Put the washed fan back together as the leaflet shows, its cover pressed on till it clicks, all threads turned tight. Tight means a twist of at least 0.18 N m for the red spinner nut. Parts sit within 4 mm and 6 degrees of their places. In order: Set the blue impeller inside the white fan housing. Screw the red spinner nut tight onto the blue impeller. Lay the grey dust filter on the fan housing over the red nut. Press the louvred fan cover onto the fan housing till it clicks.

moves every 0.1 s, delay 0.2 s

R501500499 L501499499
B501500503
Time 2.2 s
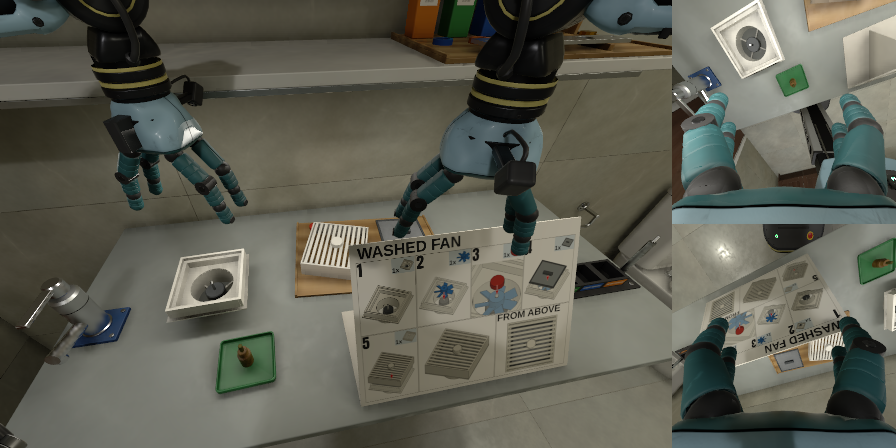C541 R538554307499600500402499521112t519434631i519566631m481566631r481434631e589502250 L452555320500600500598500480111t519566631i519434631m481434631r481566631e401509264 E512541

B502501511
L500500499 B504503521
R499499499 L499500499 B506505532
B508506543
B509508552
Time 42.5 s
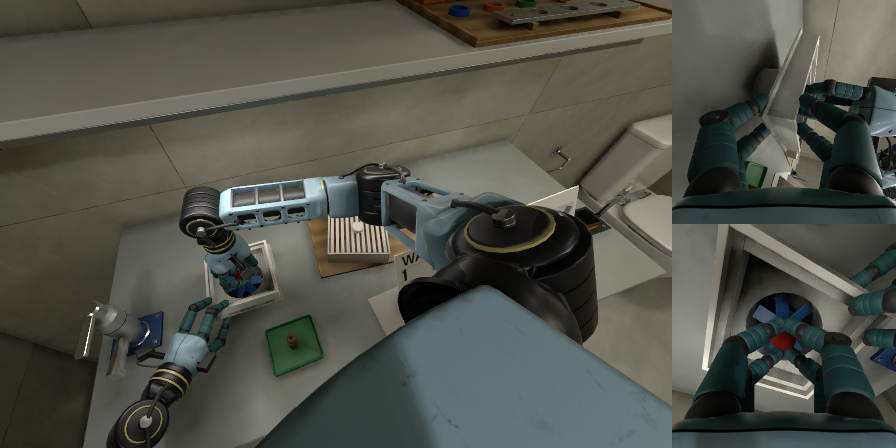C552 R447642320500600500430500429000t519497630i519506630m481507630r481493630e523583330 L439643299515534593505406534027t518522630i519479631m481479630r481521630e457618176 E454552

Rt499501499
Rt499502500i500496499m500496499r500504499
hold
R501500499500499500500t499500500i500498499m500498499r500502499
R501500499500498500500t499494501i500504500m500503500r500497500
R500500499500497500500t499488500i500509500m500508500r500492500
R500500499500496500500t499488501i500509501m500509501r500491501 L500500499
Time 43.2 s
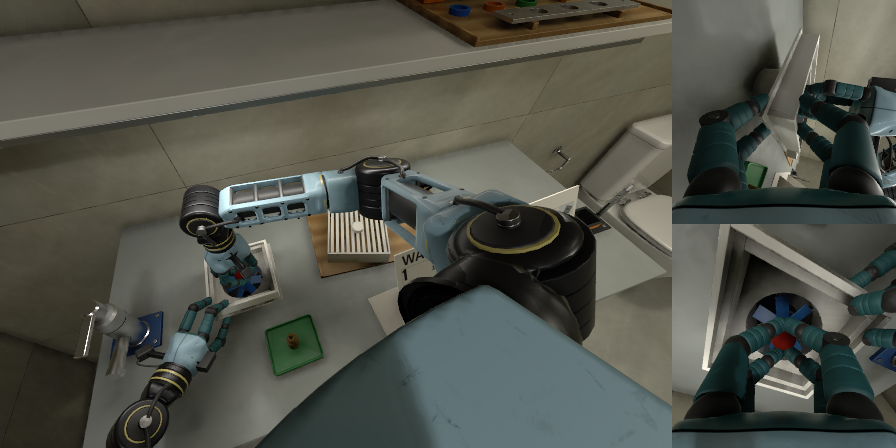C552 R448642320500600500430500428000t519496630i519507630m481507631r481492631e523582331 L439643299515534593505406534027t518522630i519479631m481478631r481521630e457618176 E454552

R501500499500482500500t500489501i500509501m500509501r500491501
R501500499500462500500t500495500i500504500m500504500r500496500
R501499499501446500500t500499500
R501499499501440500500t500501500
R500499499500438500500
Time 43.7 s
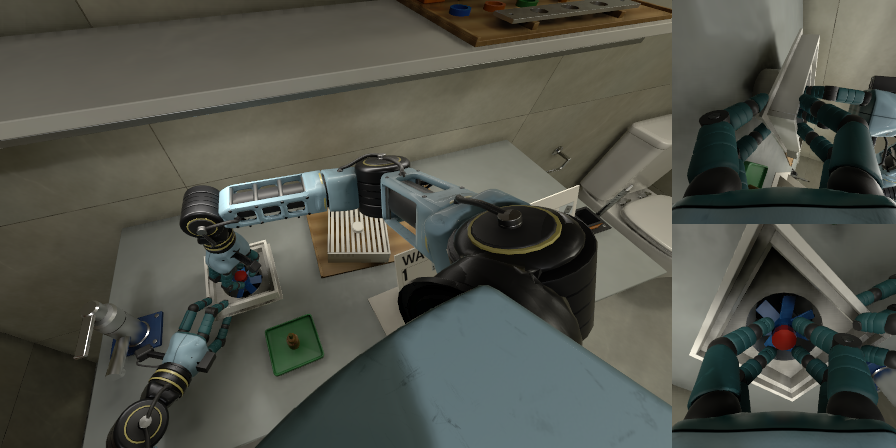C552 R448642320501600500463500407018t519482631i519517631m481517631r481483631e523581331 L439643299515534593505406534027t518522630i519479631m481478630r481521630e457618176 E454552

R501500499500438499500t500501500
R500499499500438500500
R501499499500438500500
R501499499500438500500
R501500499501438500500
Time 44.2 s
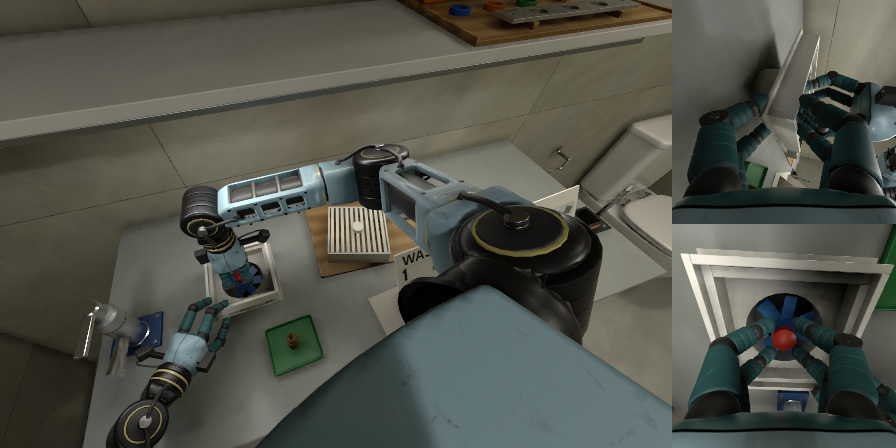C552 R448642320500600500555500417017t518484631i519517631m481517631r481483631e522577333 L439643299515534593505406534027t518522630i519479631m481478631r481521630e457618176 E454552

R500499499501438500500
R501499499500438500500
R501499499500438500500
R501500500500438500500
R501499500500438500500 Li499546467m499546467r499456471
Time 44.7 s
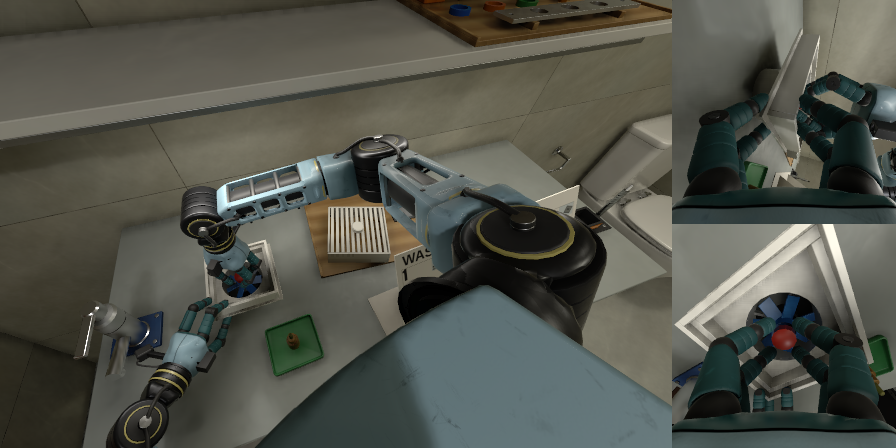C552 R448642320500600500600500508016t518484631i519517631m481517631r481483631e522574334 L439643299515534593505406534027t518522630i519479631m481478631r481521630e457618176 E454552

R500499500500438500500 Li499546467m499546467r499456471
R500499499501438500500 Li499546467m499546467r499456471
R501499499501438500500 Li499546467m499546467r499456471
R501499499500438500500 Li499546467m499546467r499456471
R501500499500438500500 Li499546467m499546467r499456471
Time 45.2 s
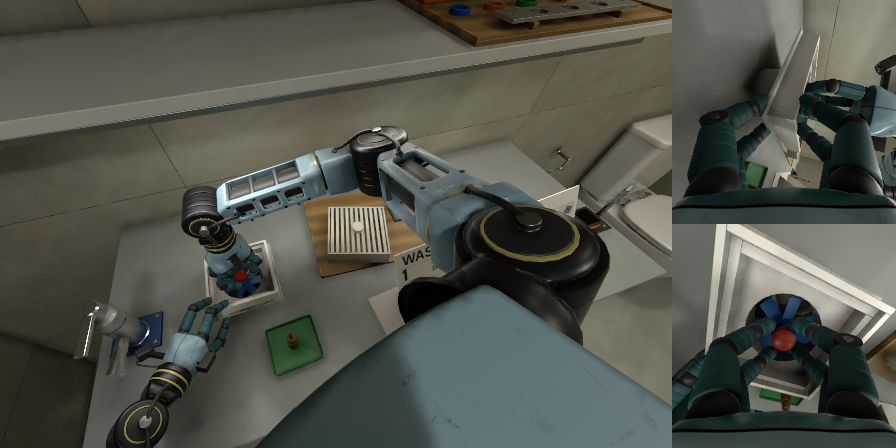C552 R448641320500600500550500586016t518484631i519517631m481517631r481483631e521571335 L439643299515534593505406534027t518522630i519479631m481479631r481521631e457618176 E454552

R500499499500437500500 Li499546467m499546467r499456471
R501499499500437500500 Lt501471488i499546467m499546467r499456471
R501499499500438499500 Li499546467m499546467r499456471
R500499499500438500500 Lt501471487i499546466m499546467r499455470
R500500499500438500500 Li499545467m499545467r499455470
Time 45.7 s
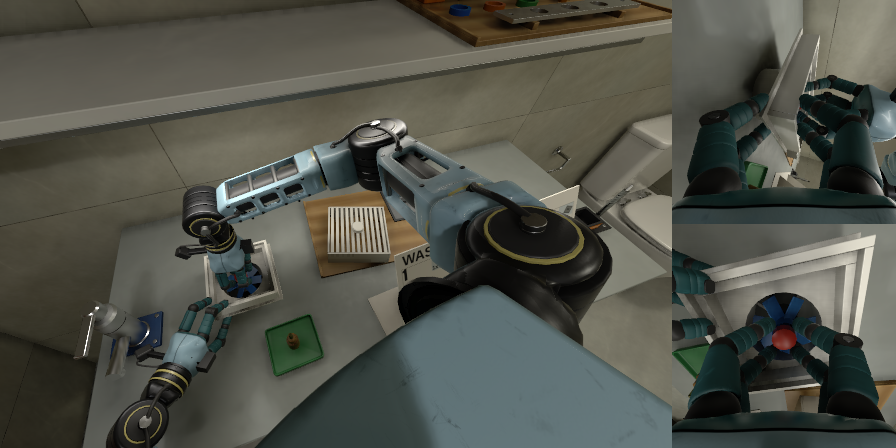C552 R448641320500600500466500594016t518484631i519517631m481517631r481483631e521568335 L439643299515534593505406534027t519522630i519479631m481479630r481521631e457618176 E454552

R501500499500439500500 Li499545467m499545467r499455470
R501499500500453500500 Li499545467m499545467r499455470
R501499500500474500500 Li499545467m499545467r499455470
Li499545467m499545467r499455470
Li499545467m499545467r499455470
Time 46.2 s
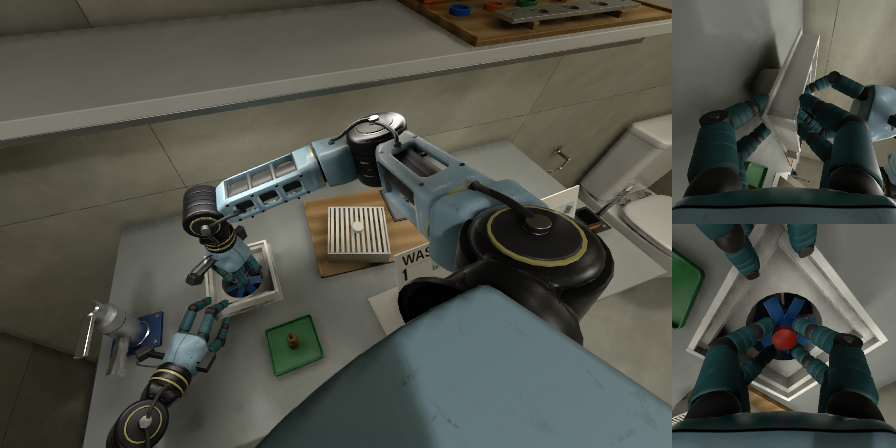C552 R448641320500600499409500542016t518484631i519517631m481517631r481483631e520566336 L439643299515534593505406534027t519522630i519479630m481479630r481521631e457618176 E454552

hold
Rt500502500i500499500m500498500r500502500
R500499498501501500500t500505500i500496500m500495500r500504500
R500499499501502500500t500505500r500504500
Rt500505500i500496500m500495500r500504500
Rt500505500i500496500m500495500r500504500
R501500499t500505500i500496500m500495500r500504500
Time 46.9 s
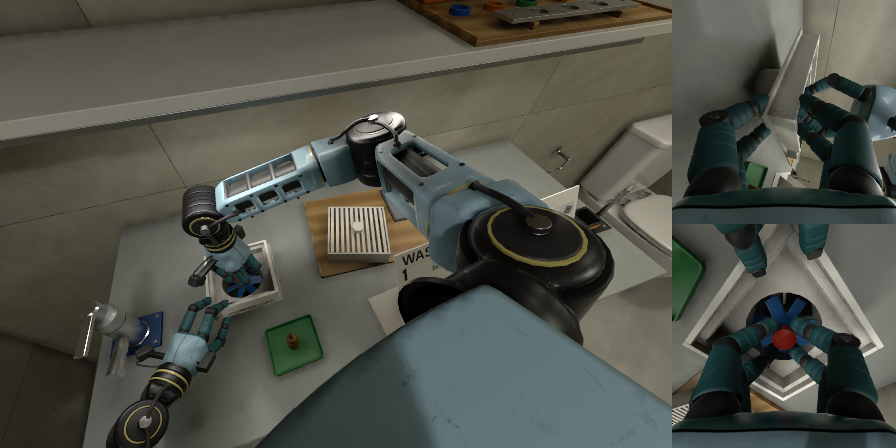C552 R448641320500600500409500542008t518489631i519513631m481512631r481487631e520566336 L439643299515534593505406534027t519522630i519479630m481479630r481521631e457618176 E454552

Rt500506499i500496500m500495500r500504500
R501500499500501500500i500496500m500495500r500504500
R500500499500503500500t500504500i500501500r500502500
R500499499500519500500t500504498i500496498m500495497r500504498
R500500499500540500500t500507497i500491496m500491495r500509496e500499500
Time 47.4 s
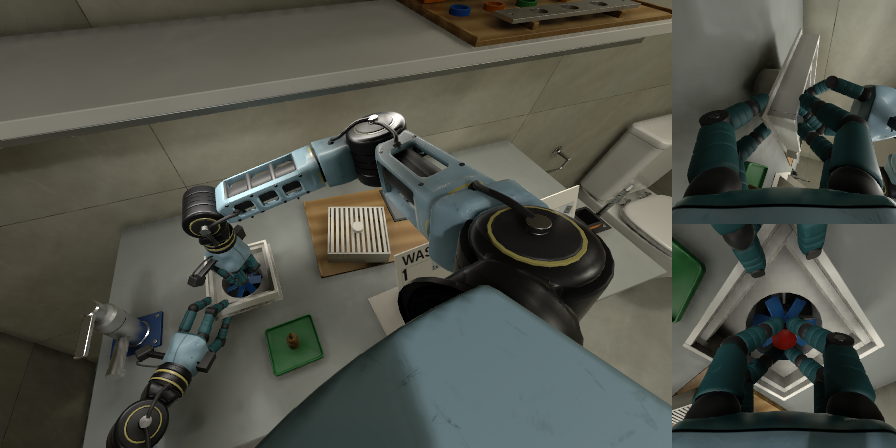C552 R448641320500600500410500543000t519493632i519510631m481508632r481491631e520567336 L439643299515534593505406534027t519522630i519479630m481479630r481521631e457618176 E454552

R501500499500557500500
R501499499500563500500t500506497i500491496m500490495r500509496
R501499499500565501500i500490496m500490495r500509496
R501499500500565501500t499508496i500488495m500487494r500511495
R501499499500566501500
